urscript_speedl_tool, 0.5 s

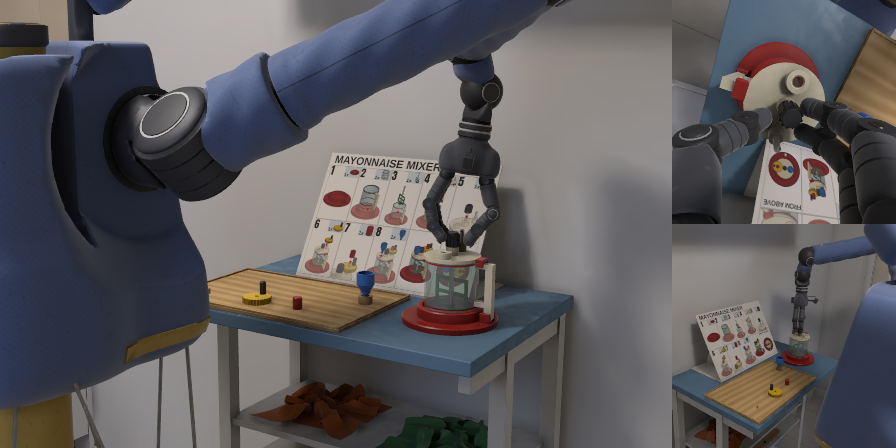R 225 346 1699, -14 99 -3, -96 -13 25, 26, tips 0 -24 177, 15 26 178, -15 22 177. Camera 514, 0 19 98, 100 0 0

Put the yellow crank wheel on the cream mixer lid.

speedl(in_tool([0.005, 0.045, -0.082, 0.01, -0.01, 0.05]), a=5)
rq_move(212)
set_thumb([0.000, 0.000, 0.000])
set_index([0.000, 0.000, 0.000])
set_middle([0.000, 0.000, 0.000])
